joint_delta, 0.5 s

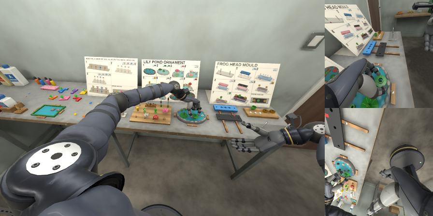R joints 53 29 -40 76 100 -93 117, 557 -62 129, -21 98 -4, -9 -6 -99, 96, tips 15 -12 123, 21 106 124, 4 106 125, -13 107 122, -28 104 102. L joints 68 41 -73 69 108 -53 -8, 635 161 51, -26 -43 -87, -86 51 0, 21, tips 15 -21 124, 15 -71 126, 7 -44 67, -10 -41 59, -22 -40 54. Torso joints 630. Base. Head 35 42. Camera 119 48 548, 61 43 -67, 57 -82 0

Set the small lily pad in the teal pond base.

Rt500500500 L494488503481502500485485t500494499i501506499m500500500r500500500l500500500 B500500500
